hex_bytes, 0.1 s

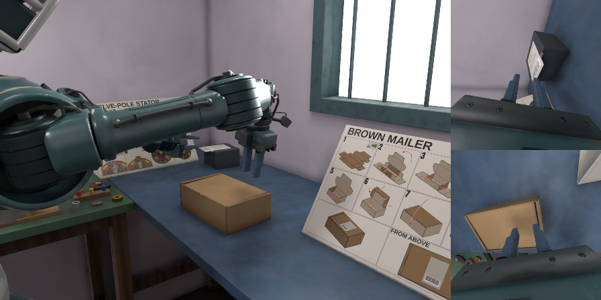R 64 304 947, -11 99 13, 59 17 -79, 30. L -124 338 1425, 67 19 72, -19 98 -8, 27. Base. Camera 451, 0 25 97, 100 2 0

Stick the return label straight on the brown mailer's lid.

800800800800800800BA2806845820800800800C1B800800800
